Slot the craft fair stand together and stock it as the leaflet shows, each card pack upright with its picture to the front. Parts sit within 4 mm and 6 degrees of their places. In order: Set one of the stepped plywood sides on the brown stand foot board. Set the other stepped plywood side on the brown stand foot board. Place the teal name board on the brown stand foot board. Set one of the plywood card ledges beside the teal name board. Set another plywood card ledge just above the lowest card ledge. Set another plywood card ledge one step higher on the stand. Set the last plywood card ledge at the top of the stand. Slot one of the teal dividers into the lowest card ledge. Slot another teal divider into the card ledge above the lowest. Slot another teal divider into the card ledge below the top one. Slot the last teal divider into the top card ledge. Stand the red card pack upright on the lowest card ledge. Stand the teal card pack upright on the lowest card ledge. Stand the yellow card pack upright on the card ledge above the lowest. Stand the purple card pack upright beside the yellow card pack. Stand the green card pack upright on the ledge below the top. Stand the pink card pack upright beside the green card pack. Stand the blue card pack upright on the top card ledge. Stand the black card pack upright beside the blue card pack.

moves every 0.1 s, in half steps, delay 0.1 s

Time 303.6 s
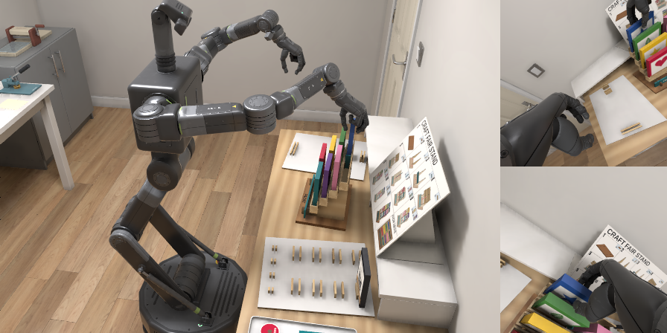C535 R584704602501600499596499472028t515525625i523568625m507568626r490541561l479539556e501664556 L540691700500600500402500520028t515475624i523432625m506432625r490460566l479461559e458674747

hold
Rr500500502l500500502
Rr500500501
Rl501500502
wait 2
R497472498
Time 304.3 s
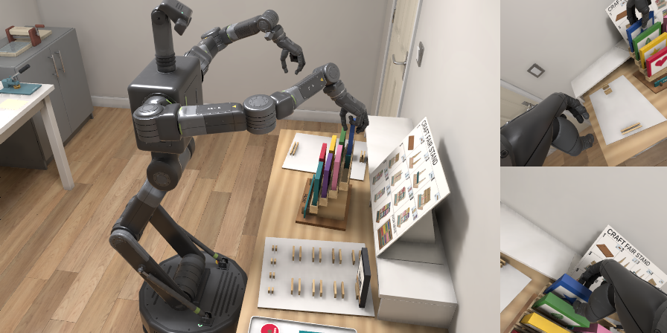C535 R584704602501600499596499472028t515525625i523568625m506568626r490540566l479539559e501664556 L540691700500600500402500520028t515475624i523432625m506432625r490460566l479461559e458674747

R496448492
R495430469
R491440441500498500500e492466457
R490466416500496500500
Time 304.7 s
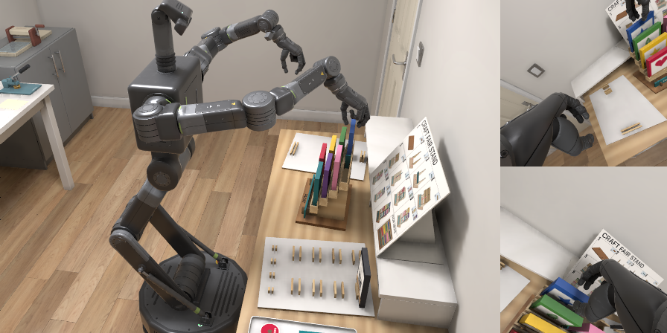C535 R584696600501600499596499472028t515525625i523568625m506568626r490540566l479539559e500661555 L540691701500600500402500520028t515475624i523432625m506432625r490460566l479461559e458674747

R489498400
R488524389502496501500
R487534383502496501500
R488540379500496500500e468528402
